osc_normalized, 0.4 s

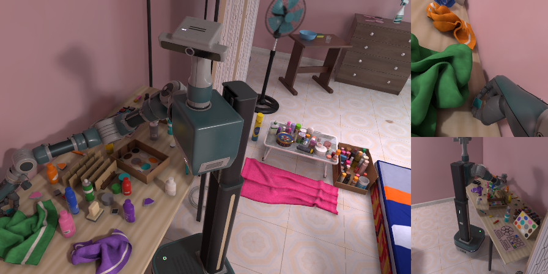R 709 -221 16, 0 1 -100, 98 20 0, 10, tips 15 29 124, 15 64 125, 7 44 67, -10 40 60, -21 40 54. Base. Camera 388 703 988, -37 -70 -61, -91 40 9

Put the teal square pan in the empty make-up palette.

[-0.002, 0.002, 0.043, 0.000, 0.000, 0.000, 1.00, 0.000, 0.000, 0.000, 0.000, 0.000, 0.000, 0.000, 0.007, -0.006, 0.001, 0.016, -0.012, -0.002, 0.008, -0.013, 0.000, 0.000, 0.000]
